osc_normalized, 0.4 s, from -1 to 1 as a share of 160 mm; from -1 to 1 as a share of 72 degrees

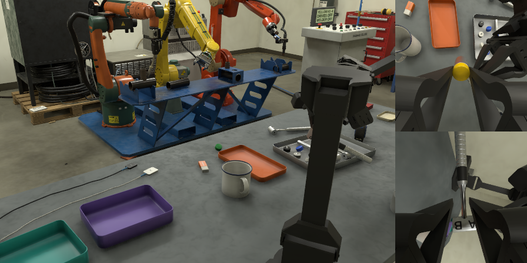R 233 69 174, -41 85 -32, -38 16 91, 25. L 246 104 212, 38 -24 -89, -33 -94 11, 23. Camera -165 997 582, 64 -66 -39, -72 -70 1

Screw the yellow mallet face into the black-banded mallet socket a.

[0.000, -0.004, -0.006, 0.001, -0.003, -0.001, -0.59, 0.003, 0.002, 0.007, -0.002, 0.003, 0.007, 0.60]
